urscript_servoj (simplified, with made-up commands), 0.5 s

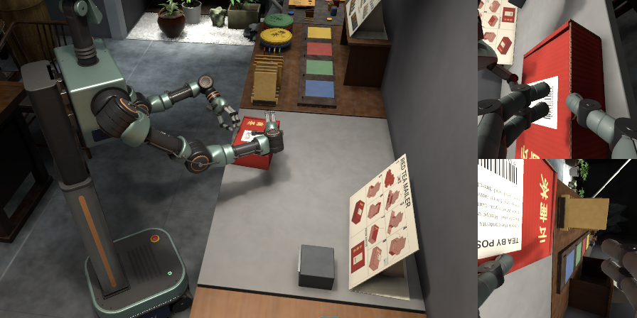R joints 39 4 49 70 -68 -85, 703 -76 942, 40 84 -37, 13 35 93, 91, tips 0 -54 146, 12 53 147, -12 54 146. L joints 22 -3 77 55 -84 -56, 575 21 913, 17 -84 -51, -43 40 -81, 16, tips 0 18 145, 12 -16 146, -12 -16 146. Torso joints 750. Base. Camera -56 -1330 2054, 33 67 -67, 90 -45 -1
right: servoj([0.6840, 0.0632, 0.8497, 1.2205, -1.1810, -1.4773])
right: rq_move(72)
right: set_thumb([0.000, -0.054, 0.146])
right: set_index([0.012, 0.053, 0.147])
right: set_middle([-0.012, 0.054, 0.146])
left: servoj([0.3836, -0.0484, 1.3436, 0.9551, -1.4692, -0.9758])
left: rq_move(222)
left: set_thumb([0.000, 0.018, 0.145])
left: set_index([0.012, -0.016, 0.146])
left: set_middle([-0.012, -0.016, 0.146])
set_torso([0.750])
set_base([0.000, 0.000, 0.0000])

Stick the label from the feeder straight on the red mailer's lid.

right: servoj([0.6667, 0.0624, 0.8760, 1.2062, -1.1775, -1.4566])
right: rq_move(25)
right: set_thumb([0.000, -0.077, 0.140])
right: set_middle([-0.012, 0.053, 0.146])
left: servoj([0.3315, -0.0162, 1.3417, 1.0372, -1.4121, -1.0578])
left: rq_move(223)
left: set_thumb([0.000, 0.017, 0.145])
left: set_index([0.012, -0.015, 0.146])
left: set_middle([-0.012, -0.016, 0.147])
set_torso([0.749])
set_base([0.000, 0.000, 0.0003])
